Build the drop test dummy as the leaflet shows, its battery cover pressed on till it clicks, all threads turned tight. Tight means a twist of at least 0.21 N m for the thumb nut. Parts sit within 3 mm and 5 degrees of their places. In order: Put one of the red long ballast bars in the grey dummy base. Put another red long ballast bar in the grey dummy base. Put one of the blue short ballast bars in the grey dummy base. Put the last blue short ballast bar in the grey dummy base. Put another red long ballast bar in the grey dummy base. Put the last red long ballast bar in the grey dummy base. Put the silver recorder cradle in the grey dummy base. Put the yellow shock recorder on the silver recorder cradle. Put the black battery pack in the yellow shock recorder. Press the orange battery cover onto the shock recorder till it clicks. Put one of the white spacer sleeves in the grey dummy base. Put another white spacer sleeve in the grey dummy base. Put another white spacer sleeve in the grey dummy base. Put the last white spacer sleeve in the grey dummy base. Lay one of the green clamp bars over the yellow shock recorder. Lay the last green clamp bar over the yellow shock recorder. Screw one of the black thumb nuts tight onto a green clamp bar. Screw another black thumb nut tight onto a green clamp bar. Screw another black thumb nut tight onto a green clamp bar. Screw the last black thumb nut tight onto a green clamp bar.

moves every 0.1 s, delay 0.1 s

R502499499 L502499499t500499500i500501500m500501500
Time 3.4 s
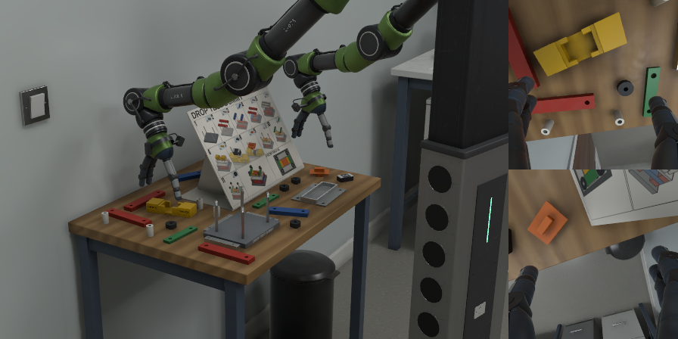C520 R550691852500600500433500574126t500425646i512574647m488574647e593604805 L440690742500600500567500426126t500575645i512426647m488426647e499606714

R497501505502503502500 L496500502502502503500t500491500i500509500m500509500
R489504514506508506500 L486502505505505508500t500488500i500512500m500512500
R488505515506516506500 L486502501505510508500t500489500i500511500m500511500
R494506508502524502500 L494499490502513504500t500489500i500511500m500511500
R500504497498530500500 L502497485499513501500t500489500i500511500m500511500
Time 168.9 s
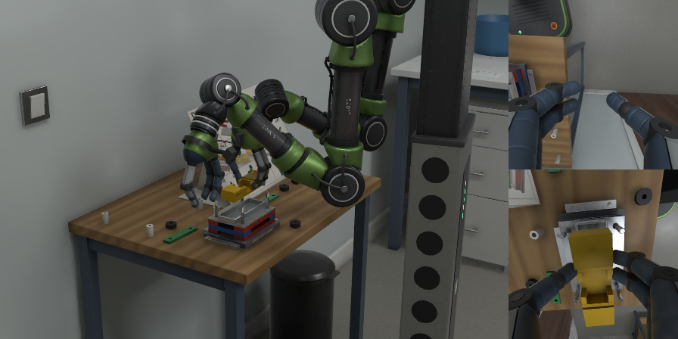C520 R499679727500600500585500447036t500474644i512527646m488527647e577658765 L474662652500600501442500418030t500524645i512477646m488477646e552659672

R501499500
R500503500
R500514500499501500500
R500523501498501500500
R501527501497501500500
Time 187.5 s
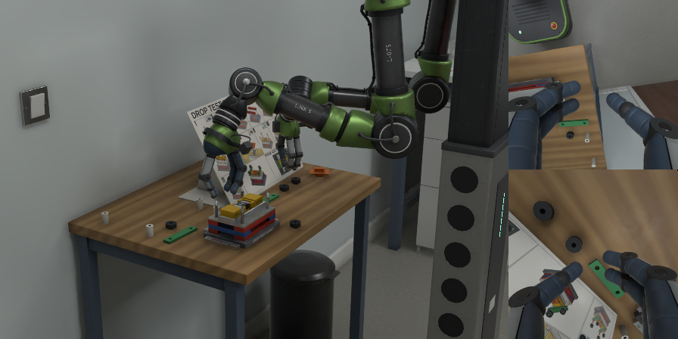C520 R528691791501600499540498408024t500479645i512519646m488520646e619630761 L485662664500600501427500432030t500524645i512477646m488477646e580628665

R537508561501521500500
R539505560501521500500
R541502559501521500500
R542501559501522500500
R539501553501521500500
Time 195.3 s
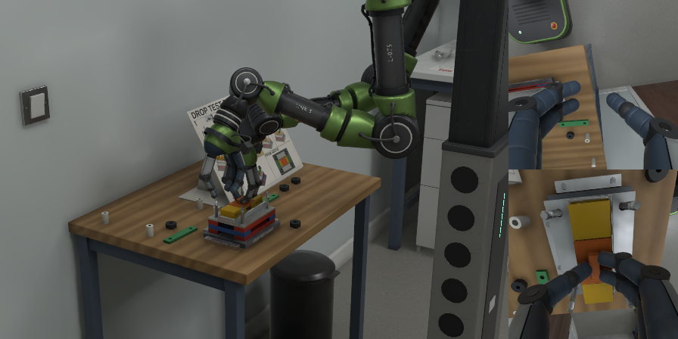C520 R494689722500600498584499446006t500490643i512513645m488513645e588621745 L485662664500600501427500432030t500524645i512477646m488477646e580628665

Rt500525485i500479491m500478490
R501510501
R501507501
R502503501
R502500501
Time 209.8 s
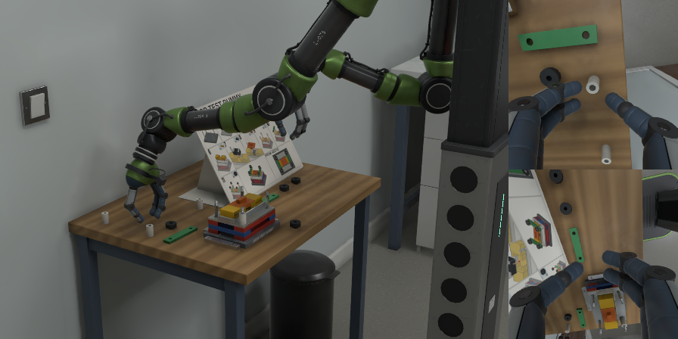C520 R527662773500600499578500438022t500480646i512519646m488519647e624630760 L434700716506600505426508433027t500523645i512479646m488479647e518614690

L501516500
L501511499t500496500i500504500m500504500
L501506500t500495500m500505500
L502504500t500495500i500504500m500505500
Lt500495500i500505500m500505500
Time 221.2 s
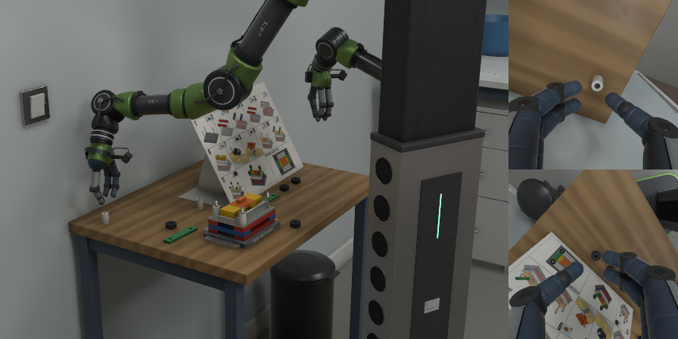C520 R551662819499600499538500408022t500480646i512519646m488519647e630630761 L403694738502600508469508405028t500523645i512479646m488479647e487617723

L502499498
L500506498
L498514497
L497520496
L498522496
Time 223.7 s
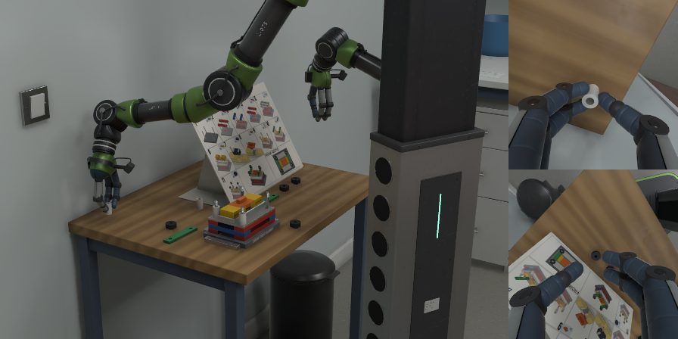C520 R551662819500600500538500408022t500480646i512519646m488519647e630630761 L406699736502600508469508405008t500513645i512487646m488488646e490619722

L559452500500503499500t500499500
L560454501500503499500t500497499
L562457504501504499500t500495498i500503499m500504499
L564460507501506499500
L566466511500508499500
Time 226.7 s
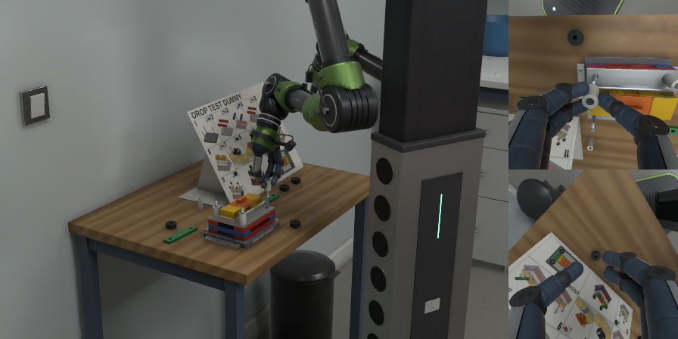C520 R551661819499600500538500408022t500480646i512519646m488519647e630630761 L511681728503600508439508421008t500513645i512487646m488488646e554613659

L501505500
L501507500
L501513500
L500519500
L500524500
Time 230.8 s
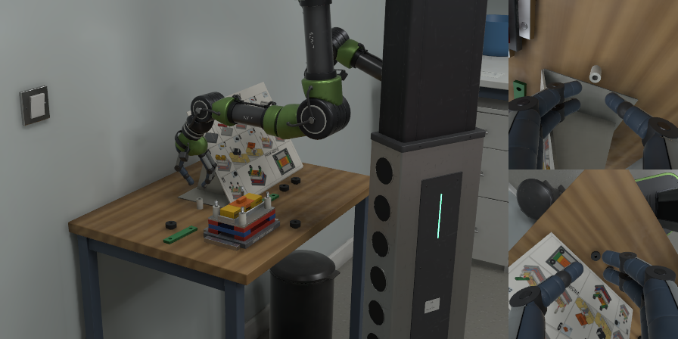C520 R551662819499600500538500408022t500480646i512519646m488519647e630630761 L463693762513598515405508531027t500522645i512479646m488478647e544629700

L500515500
L500522500
L501523500
L501523500
L501520500
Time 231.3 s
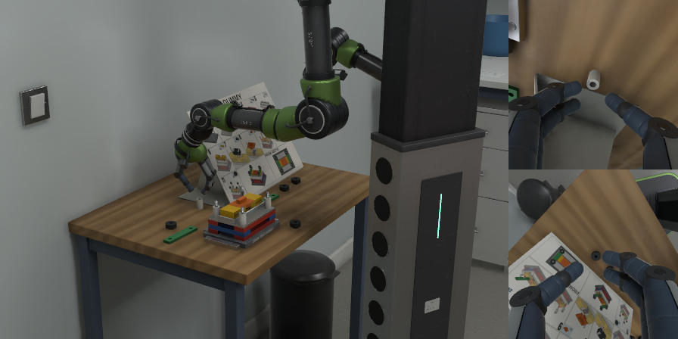C520 R551662819499600500538500408022t500480646i512519646m488519647e630630761 L463699763513598515405508531027t500522645i512479646m488478647e543629701

L500516500
L500512499t500496500i500503500m500504500
L501508499t500495500i500504500m500505500
L501504499m500505500
Lt500495500i500504500m500505500
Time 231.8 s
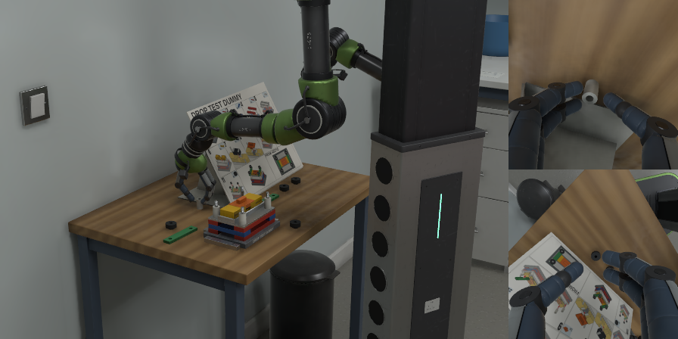C520 R551662819499600500538500408022t500480646i512519646m488519647e630630761 L463706763513598515405508531022t500520645i512481646m488481647e542629702

Lt500495500i500504500m500505500
Li500504500
Li500501500m500502499
Lt500493498i500505499m500506498
Lt500489495i500508497m500509496
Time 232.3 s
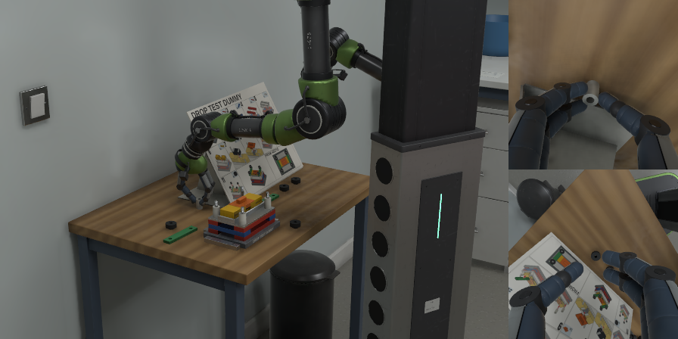C520 R551662819499600500538500408022t500480646i512519646m488519647e630630761 L463707763513598515405508531011t500514645i512485646m488486647e542629702

L501494499m500508497
L500484499t500493497i500507498m500507498
L492478489500498500500t500494498i500506498m500506498
L477478472500493500500
L468483461500491500500t500495498m500506498
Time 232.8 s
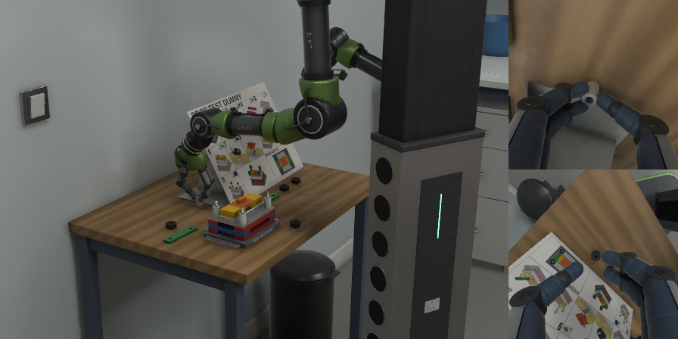C520 R551662819499600500538500408022t500480646i512519646m488519647e630630761 L462703762513598515405508530007t500511644i512487646m488488646e543629701

L467488460500491500500i500505498m500505498
L476492470500494500500m500504499
L486495482t500496499i500504499
hold
hold
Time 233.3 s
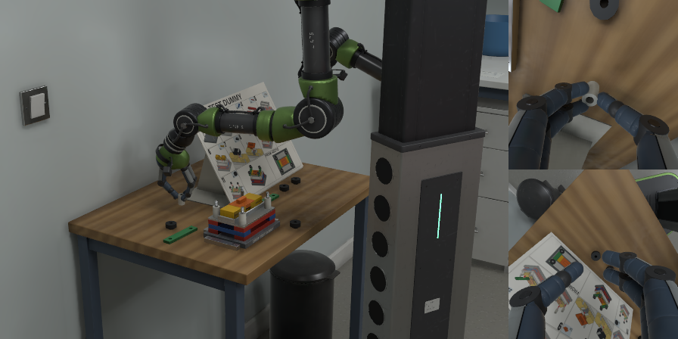C520 R551662819499600500538500408022t500480646i512519646m488519647e630630761 L451698749512598517402508521008t500512645i512487646m488488646e542629704

Lm500503499
Lt500497499i500502499
L501501500t500498499m500502499
L501508501497499501500i500501500m500501500
L502516501494499502500t500499500
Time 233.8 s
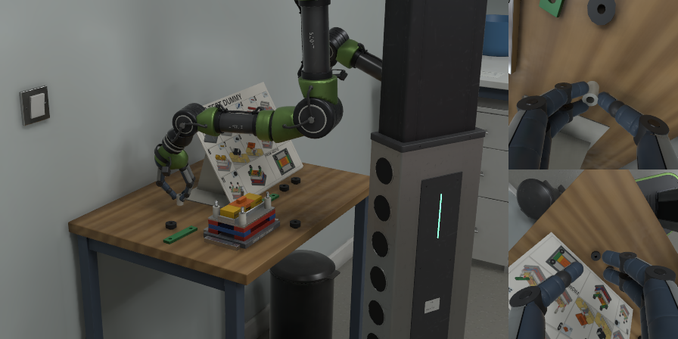C520 R551662819499600500538500408022t500480646i512519646m488519647e630630761 L451698749511598516402508520009t500513645i512486646m488488646e541629705

L502520501494500502500t500498499i500502499
L502520500m500502499
L501515500
L501510499t500499500i500501500
L501505499m500501500
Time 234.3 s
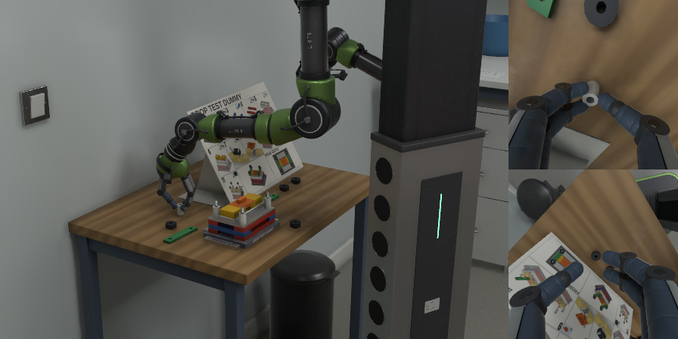C520 R551662819499600500538500408022t500480646i512519646m488519647e630630761 L451706749510599511402507520009t500513645i512487646m488488646e540629705

Lt500501500i500499500m500499500
Lt500502500i500498500m500497500
Lt500503500i500496500m500496500
Lt500505500i500495500m500495500
Lt500505500m500494500
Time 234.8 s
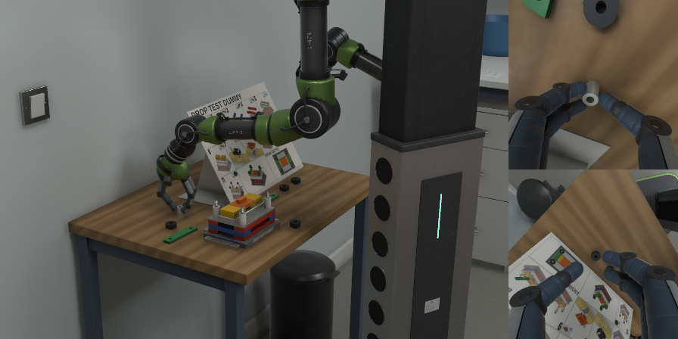C520 R551662819499600500538500408022t500480646i512519646m488519647e630630761 L451707749509599511402507520015t500516645i512484646m488485646e540629705

Lt500504500m500496500
hold
hold
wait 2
L501483500499497500500
L501468500497494500500t500502500i500498500m500498500
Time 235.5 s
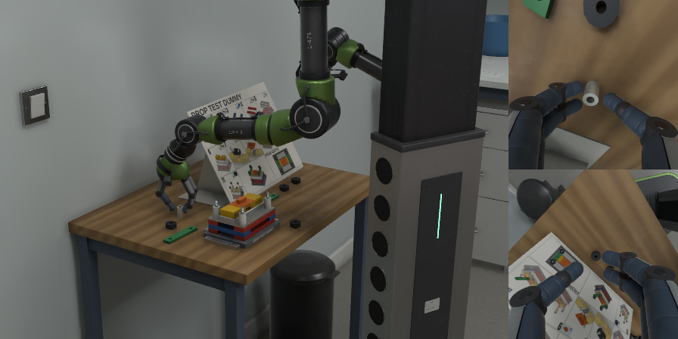C520 R551662819499600500538500408022t500480646i512519646m488519647e630630761 L451707749510599511402507520023t500520645i512481646m488481646e540629705

L500462500492485500500
L500468499488479500500t500502500
L499480499490481501500
hold
hold
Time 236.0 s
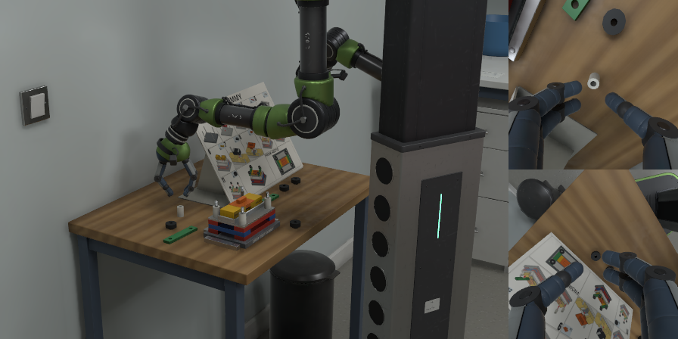C520 R551662819499600500538500408022t500480646i512519646m488519647e630630761 L451695749508600502400508498027t500523645i512479646m488479646e539630705

L500498500499499500500
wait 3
L501500499
hold
L501501498
hold
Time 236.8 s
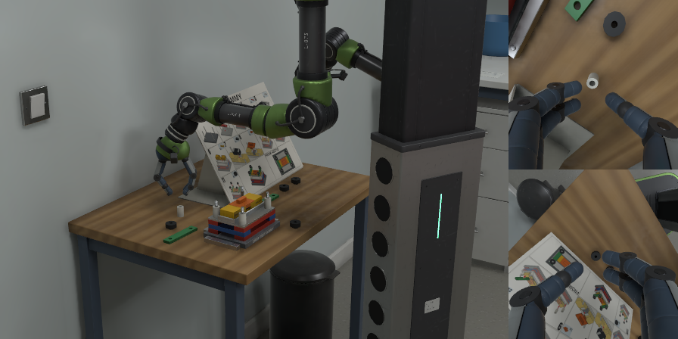C520 R551662819499600500538500408022t500480646i512519646m488519647e630630761 L450694749508600500400508496027t500523645i512479646m488479646e538630705

hold
hold
L502507500
L503514500
L503519501
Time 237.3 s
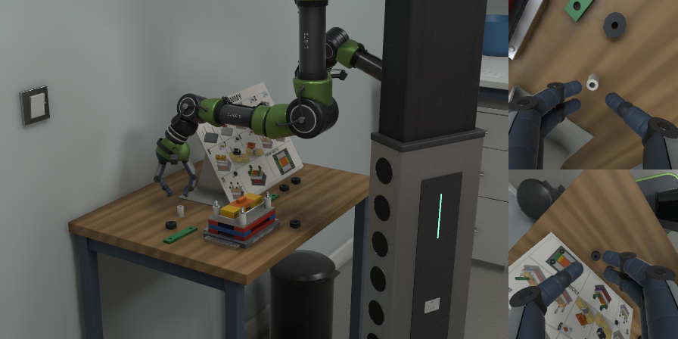C520 R551662819499600500538500408022t500480646i512519646m488519647e630630761 L451696748508600500400508496027t500523645i512479646m488479646e538630705

L502520501
L501520500
L501519499
L501516499501500500500
L501512499t500496500i500504500m500504500
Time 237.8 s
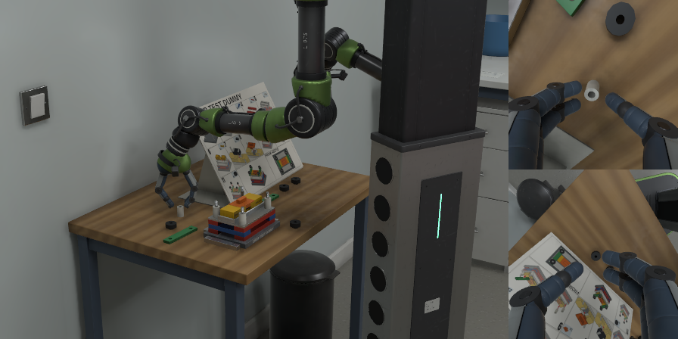C520 R551662819499600500538500408022t500480646i512519646m488519647e630630761 L451704749508600500400508496027t500523645i512479646m488479646e537630705

L501508499t500495500m500505500
L501504499t500495500i500504500
Lt500495500i500505500m500505500
L501500500t500495500m500505500
Lt500499500i500501500m500501500
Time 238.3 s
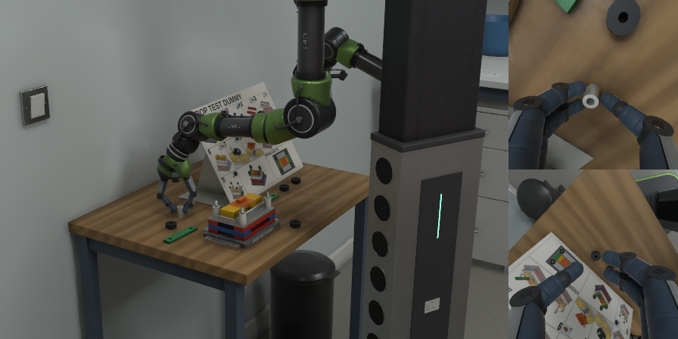C520 R551662819499600500538500408022t500480646i512519646m488519647e630630761 L451707749508600501400508496015t500516645i512484646m488484647e536630706

Lt500493497i500505498m500505498
Lt500488495i500509497m500509497
Lt500486494i500511496m500511496
Lt500488495m500511496
Lm500510496
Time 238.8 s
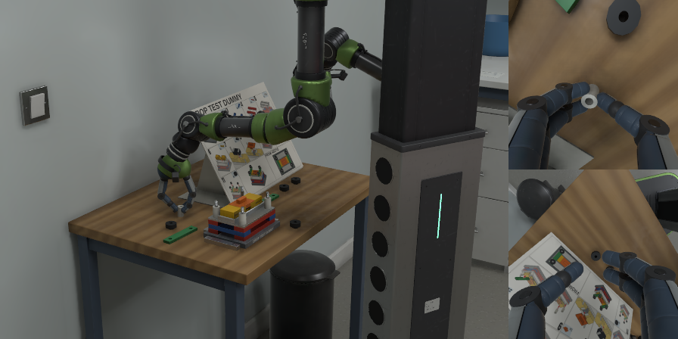C520 R551662819499600500538500408022t500480646i512519646m488519647e630630761 L451707749508600501400508496006t500511644i512488645m488488646e536630706

Lt500490496i500508497m500509497
L500498500t500491496m500508497
Lt500492497
Li500507498
L501499499
Lt500493497m500507497
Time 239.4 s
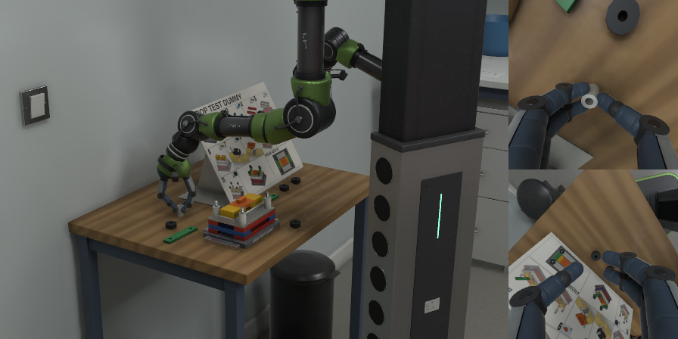C520 R551662819499600500538500408022t500480646i512519646m488519647e630630761 L451707749508600501400508496007t500511644i512488646m488488646e536630706

Li500506498
L501494500t500494498m500506498
L501485500i500505498
L506471497500494499500
L513457490500484499500
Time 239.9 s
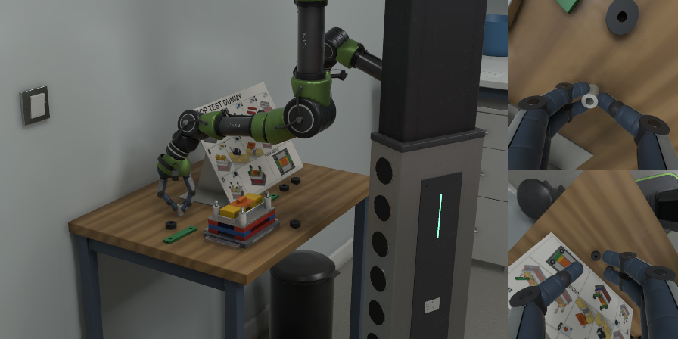C520 R551662819499600500538500408022t500480646i512519646m488519647e630630761 L451705749508600501400508496007t500512644i512488646m488488646e537630706

L520450486500475499500t500494498m500505498
L523451486500469499500i500504498
L526458489500466499500t500495498
L528467494500465498500
L535474497500465498500i500504499m500504498
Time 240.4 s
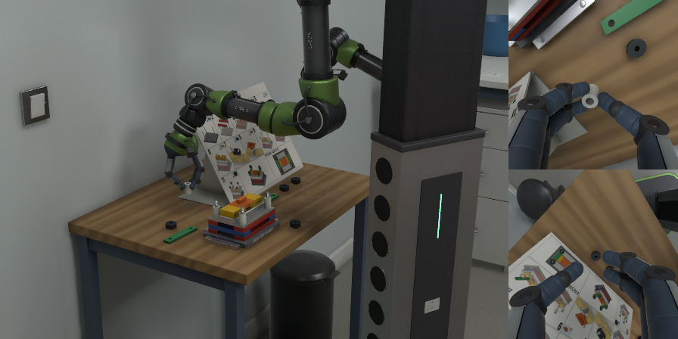C520 R551662819499600500538500408022t500480646i512519646m488519647e630630761 L458687745508600504407509464007t500512644i512488646m488488646e542629702

L544480498500466498500m500505498
L555485496500466498500t500494498
L563489493500468498500i500506498m500506498
L562493490500471498500
L553497488500476498500i500505498
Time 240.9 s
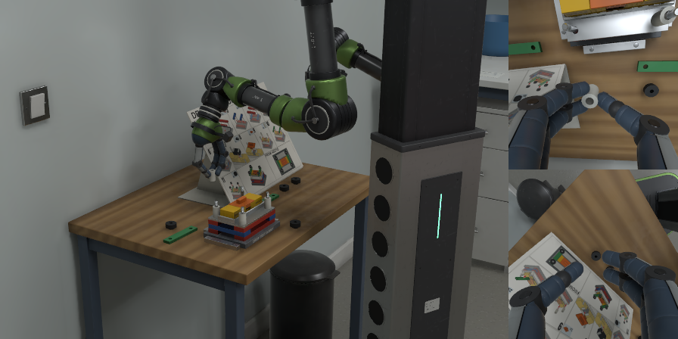C520 R551662819499600500538500408022t500480646i512519646m488519647e630630761 L476679744507599509435511425007t500512644i512488646m488488646e548627694

L536500489500483498500
L520501493m500505499
L508501497500496499500t500495498i500504499m500504499
hold
Lt500496498i500503499
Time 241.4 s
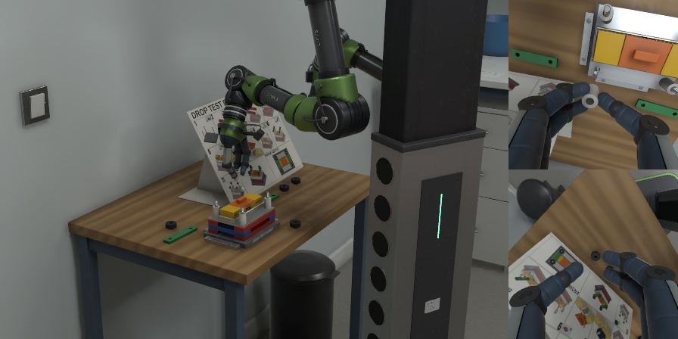C520 R551662819499600500538500408022t500480646i512519646m488519647e629630761 L491679740506599510454512412007t500512645i512488646m488488646e553625685

L501500499t500496499
Lt500497499m500503499
hold
L504501497499500500500i500503499
L510504495499500501500
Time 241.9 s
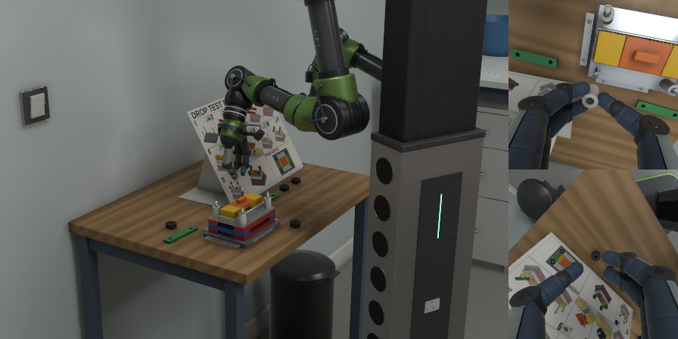C520 R551662819499600500538500408022t500480646i512519646m488519647e629630761 L491679740506599510454512412008t500513645i512488646m488488646e553625685

L513507494498500501500i500502499
L510507495
L505506497
L501504499
L501505499
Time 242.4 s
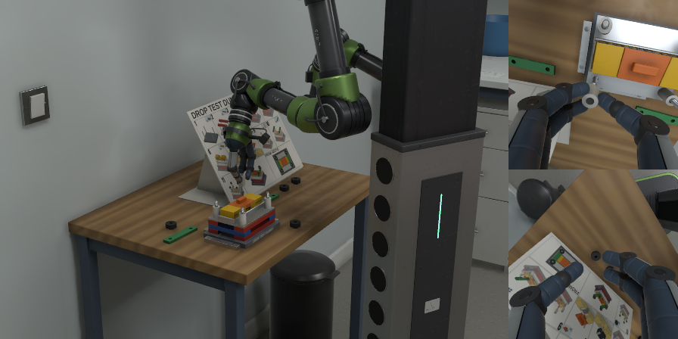C520 R551662819499600500538500408022t500480646i512519646m488519647e629630761 L494681739505600508454510412008t500513645i512487646m488488646e553624682

L500505500
L501510499
L501516499
L501522499
L501525499
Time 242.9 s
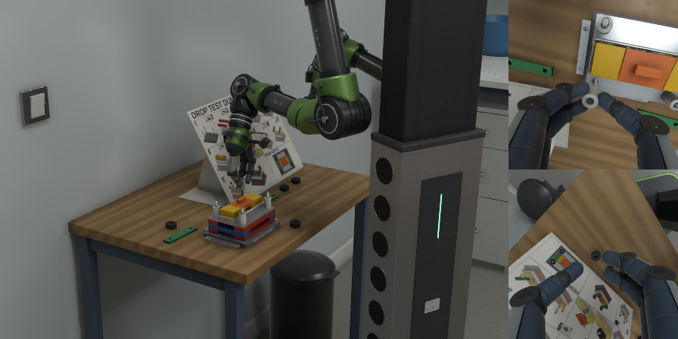C520 R551662819499600500538500408022t500480646i512519646m488519647e629630761 L494685739505600508454510412008t500513645i512487646m488488646e553624682

L500523500
L501517500
Lt500498499i500502499m500502499
L501503499t500499500i500501500m500501500
Lt500502500i500498500m500498500
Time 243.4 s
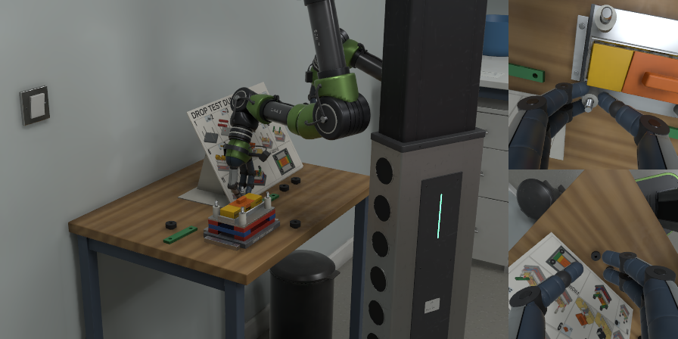C520 R551662819499600500538500408022t500480646i512519646m488519647e630630761 L494693739505600508454510412008t500513645i512487646m488488646e553624683

Lt500503500i500497500m500497500
Lt500504500i500496500m500496500
Lt500504500i500496500m500496500
Lt500503500i500498500
Lt500503500i500499500m500498500
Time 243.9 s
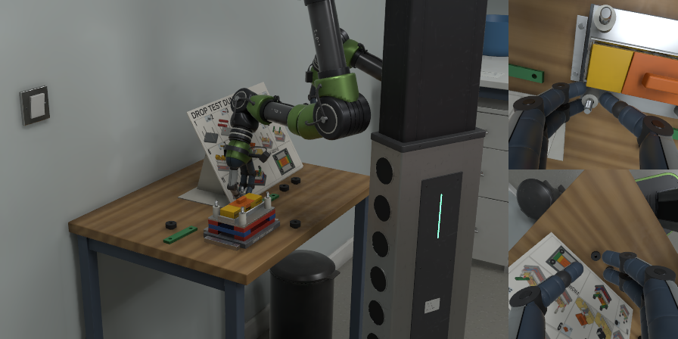C520 R551662819499600500538500408022t500480646i512519646m488519647e630630761 L494693739505600508454510412016t500517645i512483646m488484646e553624683

L500497500i500499500
L501490500m500499500
L501482501500501500500
L505476507500507501500
L509474515500514501500
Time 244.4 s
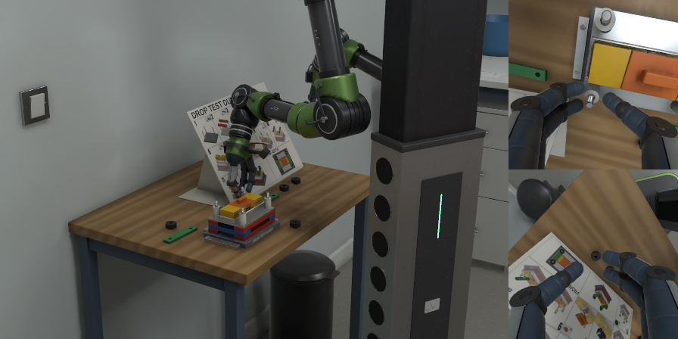C520 R551662819499600500538500408022t500480646i512519646m488519647e629630761 L494690739505600508453510412021t500520645i512482646m488482646e553624682

L511480525500523501500
L511488532500529500500
L513495534500532500500
L517497533500532499500
L519496526500528499500
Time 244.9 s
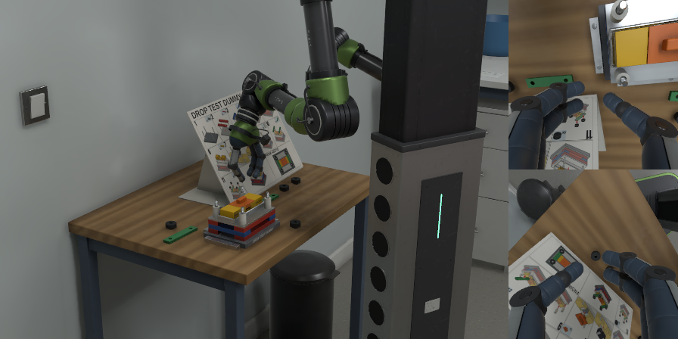C520 R551662819499600500538500408022t500480646i512519646m488519647e629630761 L498684750507600506426509434022t500520645i512482646m488482646e547625681

L517495519501522499500
L512496510501513500500
hold
hold
hold
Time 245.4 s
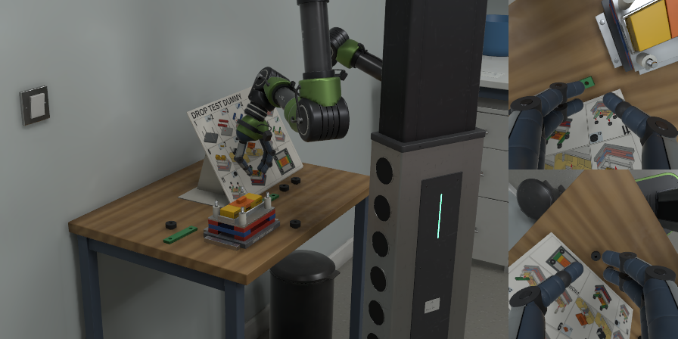C520 R551662819499600500538500408022t500480646i512519646m488519647e629630761 L504682756508600504412509453022t500520645i512482646m488482646e542625680

hold
Lt500503501i500497501m500497501
Lt500516505i500484505m500484504
Lt500535505i500467505m500464505
Lt500546500i500453500m500457501
Lt500536497m500461496
Lt500524495i500475495m500475495
